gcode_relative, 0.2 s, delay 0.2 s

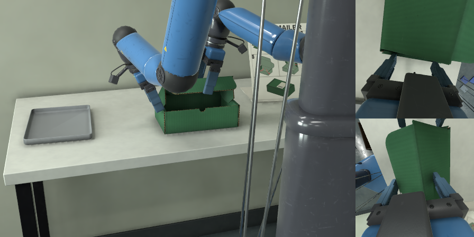R 471 198 149, 6 23 -97, 96 24 11, 94. L 486 347 83, 9 -37 -92, -97 -25 0, 93. Base. Camera -817 270 537, 93 1 -36, 0 -100 0

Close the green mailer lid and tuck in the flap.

T1 G91 G1 X7.8 Y2.0 Z-11.0 A1.0 B-4.1 C0.0 S94.0
T2 G91 G1 X0.0 Y0.0 Z0.0 A0.0 B0.0 C0.0 S93.6
